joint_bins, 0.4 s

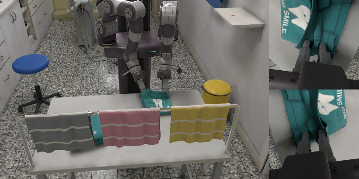R joints -36 29 47 120 10 -57 -66, 359 -15 849, 61 26 -75, 78 -4 62, 21. L joints -16 45 25 137 1 -67 -80, 369 104 844, 61 -15 -78, -78 5 -62, 20. Torso joints 718. Base. Camera 1542 -230 1696, -82 11 -57, 14 99 -1

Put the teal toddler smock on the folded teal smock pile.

131 109 116 142 119 163 135 65 128 90 138 128 125 177 131 78 130 128 128 128
